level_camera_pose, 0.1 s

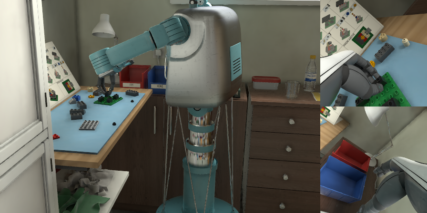R 134 273 2336, 0 100 0, -90 0 43, 96, tips 15 -12 123, 21 106 124, 4 106 125. L -264 510 1911, 0 100 0, 93 0 -36, 10, tips 16 -34 124, 22 -59 125, 4 -59 125. Base. Camera 557, 0 29 96, 100 0 0
R533568834500600500410500543096t500500500i500500500m500500500 L434628728500600500593500464010t500500500i500500500m500500500 B500500500

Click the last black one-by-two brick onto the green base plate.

L434628727500600500593500462000t502483494i499511496m500506498
